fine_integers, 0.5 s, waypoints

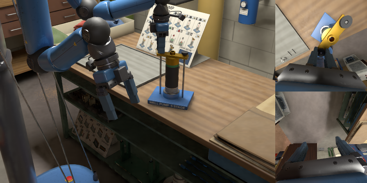R 293 -495 287, 24 -27 -93, 75 66 0, 94. L 549 -5 243, 0 0 -100, -16 -99 0, 25. Base. Camera 156 -1302 794, 19 85 -49, 97 -23 -2
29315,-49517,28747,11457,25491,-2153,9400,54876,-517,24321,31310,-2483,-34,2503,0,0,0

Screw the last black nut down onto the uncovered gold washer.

29298,-49471,28773,11454,25487,-2156,9400,54839,-532,24375,30314,8205,-20,4003,6,-4,2
